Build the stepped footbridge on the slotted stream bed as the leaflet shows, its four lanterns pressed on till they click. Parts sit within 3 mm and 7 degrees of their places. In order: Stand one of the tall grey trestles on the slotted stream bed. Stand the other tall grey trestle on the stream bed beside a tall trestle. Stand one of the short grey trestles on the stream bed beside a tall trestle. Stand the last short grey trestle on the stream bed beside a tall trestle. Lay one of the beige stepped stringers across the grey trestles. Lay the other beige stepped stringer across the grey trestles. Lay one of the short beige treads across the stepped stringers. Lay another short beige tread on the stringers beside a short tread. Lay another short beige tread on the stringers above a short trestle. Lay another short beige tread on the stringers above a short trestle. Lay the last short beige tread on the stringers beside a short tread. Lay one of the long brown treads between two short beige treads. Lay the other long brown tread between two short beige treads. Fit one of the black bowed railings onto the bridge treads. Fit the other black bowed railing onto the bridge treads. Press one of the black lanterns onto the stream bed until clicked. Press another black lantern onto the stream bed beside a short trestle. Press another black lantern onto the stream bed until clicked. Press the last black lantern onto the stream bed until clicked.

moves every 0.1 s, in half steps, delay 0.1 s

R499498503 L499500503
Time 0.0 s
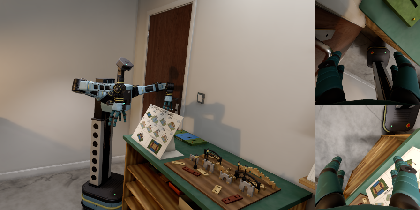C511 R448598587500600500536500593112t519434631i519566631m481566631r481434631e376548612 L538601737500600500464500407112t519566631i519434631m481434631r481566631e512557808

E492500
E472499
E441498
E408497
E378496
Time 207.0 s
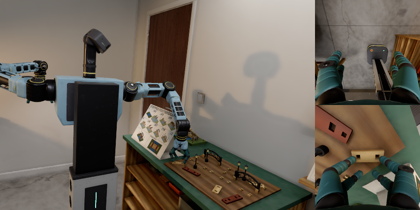C511 R550634546504598517402500519050t519467631i519534631m481516628r481483628e525539597 L324573585500600500586500551112t519566631i519434631m481434631r481566631e300530513

R482450490
R482458487
R485470490
R491484491
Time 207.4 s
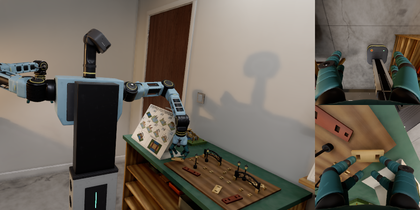C511 R548627545504598517402501519050t519467631i519534631m481516628r481484628e523537599 L324573585500600500586500551112t519566631i519434631m481434631r481566631e300530513

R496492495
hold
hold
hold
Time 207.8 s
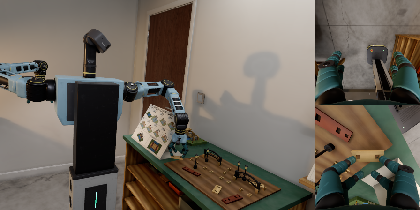C511 R547625545504598517402500519050t519467631i519534631m481516628r481484628e523536599 L324573585500600500586500551112t519566631i519434631m481434631r481566631e300530513

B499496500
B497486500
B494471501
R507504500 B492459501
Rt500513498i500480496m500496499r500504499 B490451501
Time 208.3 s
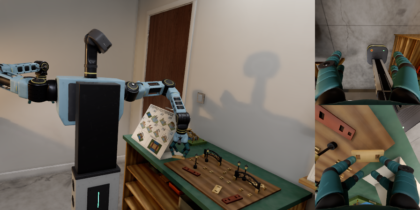C511 R555625548504598518402501519029t519476629i519521629m481516628r481484628e533537602 L332574587501600500586499551112t519566631i519434631m481434631r481566631e309530516

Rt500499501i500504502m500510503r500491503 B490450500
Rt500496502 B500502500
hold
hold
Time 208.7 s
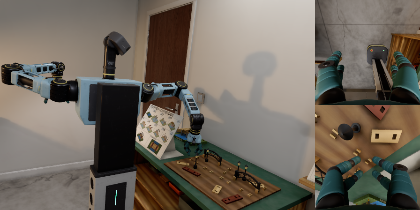C511 R569629553500599516402498518032t519475631i519523631m481523630r481477630e538536604 L347571592497600499586503551112t519566631i519434631m481434631r481566631e315530515

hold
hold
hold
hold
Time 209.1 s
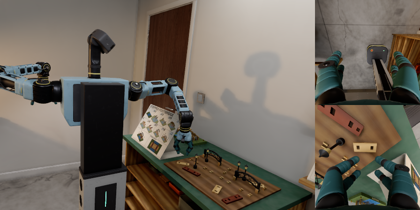C511 R559625549504598518402501519034t519475631i519525631m481525631r481475631e536537603 L335574589501600500586500551112t519566631i519434631m481434631r481566631e313530518

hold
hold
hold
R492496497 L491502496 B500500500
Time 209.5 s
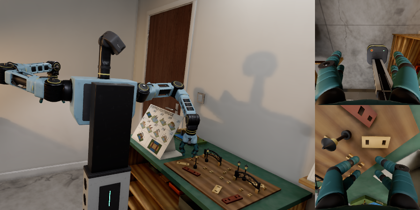C511 R561625549504598517402500519034t519475631i519525631m481525631r481475631e537536604 L338573589500600500586500551112t519566631i519434631m481434631r481566631e314530517

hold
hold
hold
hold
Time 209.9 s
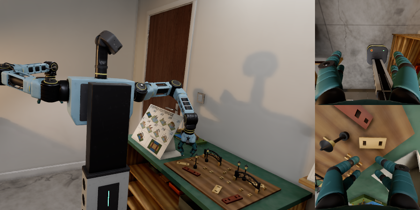C511 R562626550503598517402500519034t519475631i519525631m481525631r481475631e537536604 L338573590500600500586500551112t519566631i519434631m481434631r481566631e314530518

R496476495t500497500i500503500m500503500r500497500
R496456495t500486500i500514500m500514500r500486500
R500436497i500514500
R501424498
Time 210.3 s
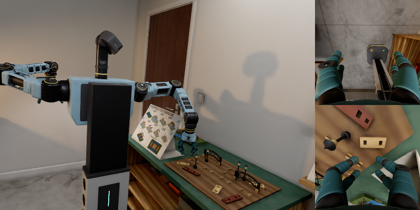C511 R561622550504598517402500519048t519467631i519531631m481532631r481469631e536535606 L338573589500600500586500551112t519566631i519434631m481434631r481566631e314530518

R501426498
R501434498
R500452497
R500468497
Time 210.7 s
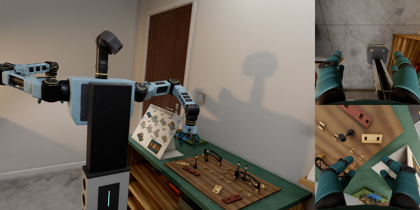C511 R561610550504598517402501519061t519461631i519539631m481539631r481462631e533533608 L338573590500600500586500551112t519566631i519434631m481434631r481566631e314530518

R500482497
hold
hold
hold
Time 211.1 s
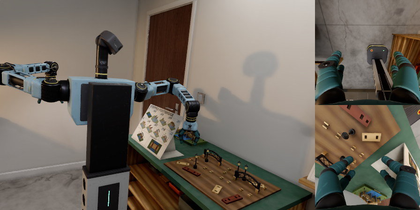C511 R561607550504598517402500519061t519461631i519539631m481539631r481462631e533533609 L338573590500600500586500551112t519566631i519434631m481434631r481566631e314530518

B499501500
B494507500
B484518500
B476529499
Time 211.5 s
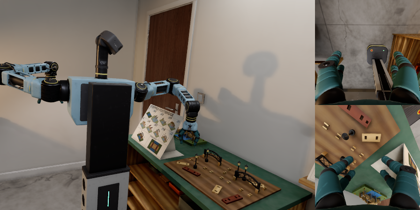C511 R561608547503599517402500519061t519461631i519539631m481539631r481462631e532533605 L337574587500600499586501551112t519566631i519434631m481434631r481566631e313530514

B473532499
B478526500
B488513500
hold
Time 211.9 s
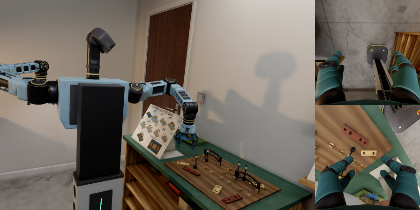C511 R555606530504598519402500519061t519461631i519539631m481539631r481462631e528533592 L331573570500600501586499551112t519566631i519434631m481434631r481566631e308530501

hold
hold
hold
hold
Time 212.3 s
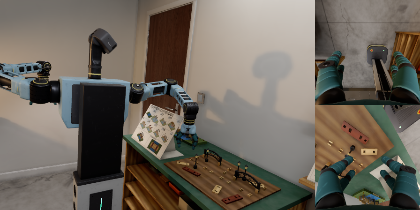C511 R556607535503599517402500519061t519461631i519539631m481539631r481462631e528533592 L333574575500600499586501551112t519566631i519434631m481434631r481566631e308530502

hold
hold
hold
hold
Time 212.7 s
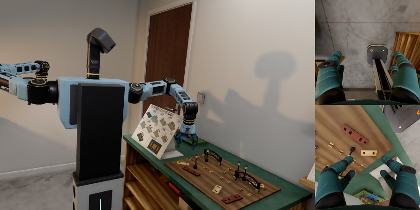C511 R556607533504598517402500519061t519461631i519539631m481539631r481462631e528533592 L333573574500600500586500551112t519566631i519434631m481434631r481566631e308530502

hold
hold
hold
R500518514
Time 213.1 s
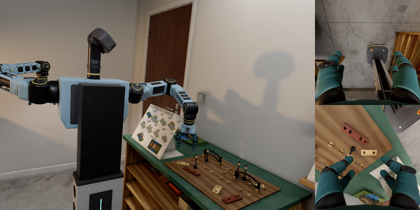C511 R556607533504598517402500519061t519461631i519539631m481539631r481462631e528533592 L333573573500600500586500551112t519566631i519434631m481434631r481566631e308530502

R503538534500502500500
R504562557500504500500
R506574568500506500500
R504578561
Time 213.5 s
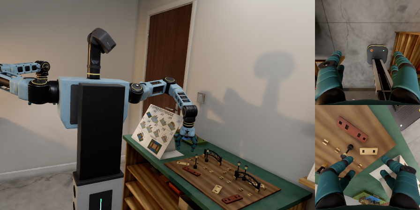C511 R556615541504598517402500521062t519461631i519539631m481539631r481462631e525531594 L333573574500600500586500551112t519566631i519434631m481434631r481566631e308530502

R503572544500504500500
R501556523
R500540510
R499522502
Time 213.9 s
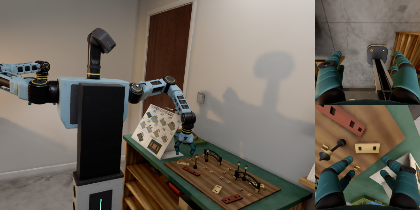C511 R557626547504598517403500522062t519461631i519539631m481539631r481461631e526531594 L333573574500600500586500551112t519566631i519434631m481434631r481566631e308530502

hold
R500504497
hold
hold
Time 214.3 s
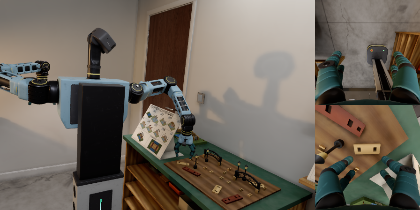C511 R557627547504598517403500522062t519461631i519539631m481539631r481461631e526531594 L333573574500600500586500551112t519566631i519434631m481434631r481566631e308530502

hold
hold
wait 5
R501514498
R501528498
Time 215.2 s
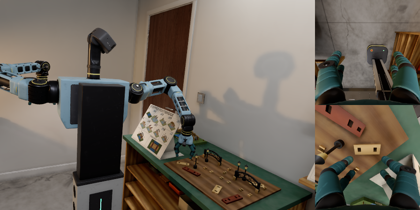C511 R557627547504598517403500522062t519461631i519539631m481539631r481461631e526531594 L333573574500600500586500551112t519566631i519434631m481434631r481566631e308530502

R500538500
R500536497
R500530497
R500520497
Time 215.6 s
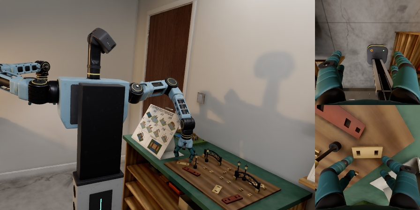C511 R557633547504598517403500522062t519461631i519539631m481539631r481461631e528533592 L333573574500600500586500551112t519566631i519434631m481434631r481566631e308530502

R500512497
hold
hold
hold
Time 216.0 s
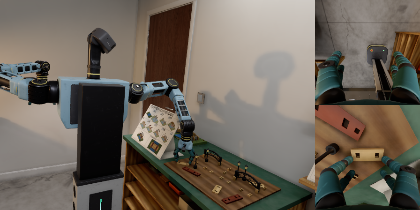C511 R557635547504598517403500522062t519461631i519539631m481539631r481461631e529534591 L333573574500600500586500551112t519566631i519434631m481434631r481566631e308530502

Rt500506500i500494500m500494500r500506500
Rt500512500i500488500m500488500r500512500
Rt500512500i500488500m500488500r500512500
Rt500502500i500496500m500496500r500504500
Rt500506499i500489499m500493499r500507499
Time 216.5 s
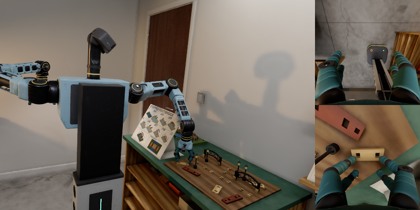C511 R557635547504598517403500522050t519467631i519534631m481529631r481472631e529534591 L333573574500600500586500551112t519566631i519434631m481434631r481566631e308530502

Rt500510497i500483496m500488497r500512497
R500498497t500511498i500481496m500487497r500513497
R500484497t500511498
R496466495m500496499r500504499
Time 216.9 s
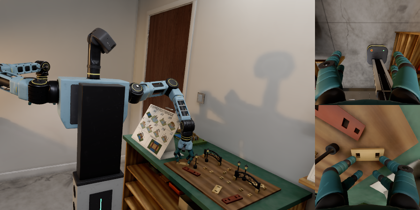C511 R557634547504598517403500522050t519467631i519534631m481517628r481484628e529534591 L333573574500600500586500551112t519566631i519434631m481434631r481566631e308530502

R490452493
R484448489
R482458487
R486472488
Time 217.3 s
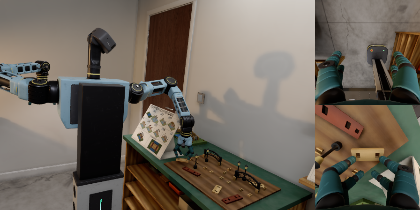C511 R555627546504598517403500523050t519467631i519534631m481516628r481484628e526531594 L333573574500600500586500551112t519566631i519434631m481434631r481566631e308530502

R491484491
hold
hold
hold
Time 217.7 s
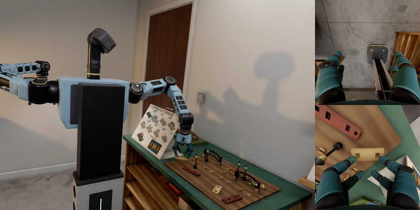C511 R554625545504598517403500522050t519467631i519534631m481516628r481484628e525530594 L333573573500600500586500551112t519566631i519434631m481434631r481566631e308530502

B500499500
B502492500
B505479500
B509464501
B511454501
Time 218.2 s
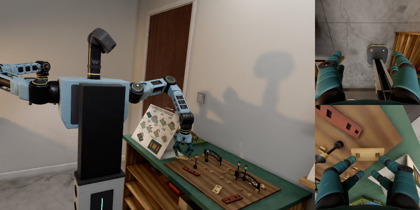C511 R557624547505598518403501522050t519467631i519534631m481516628r481484628e531530600 L335574576501600500586499551112t519566631i519434631m481434631r481566631e314530507

B512450501
B511453501
B509461501
B506474500
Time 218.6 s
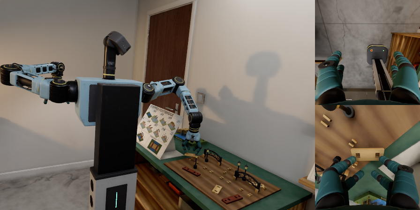C511 R573626564503599517402500522050t519467631i519534631m481516628r481484628e545530613 L352573592499600499586501551112t519566631i519434631m481434631r481566631e328530520

hold
hold
R495496494
hold
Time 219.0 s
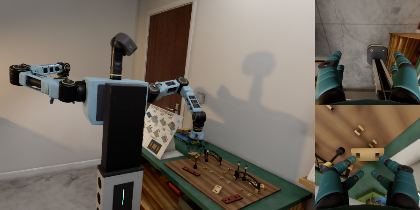C511 R575625566504598517403500522050t519467631i519534631m481516628r481484628e547530615 L354573594500600500586500551112t519566631i519434631m481434631r481566631e330530522

hold
hold
hold
hold
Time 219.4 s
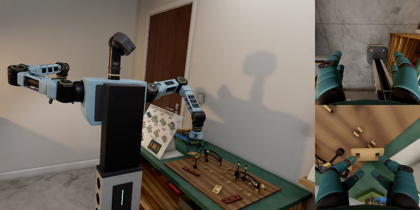C511 R576625566504598517402500522050t519467631i519534631m481516628r481484628e547530615 L354573594500600500586500551112t519566631i519434631m481434631r481566631e330530522

hold
hold
hold
hold
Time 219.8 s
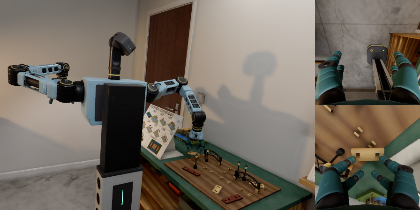C511 R575625566504598517402500522050t519467631i519534631m481516628r481484628e547530615 L354573594500600500586500551112t519566631i519434631m481434631r481566631e330530522

R501486516500496500500
R502472538500492500500
R503468578500486500500
R503472610500480500500
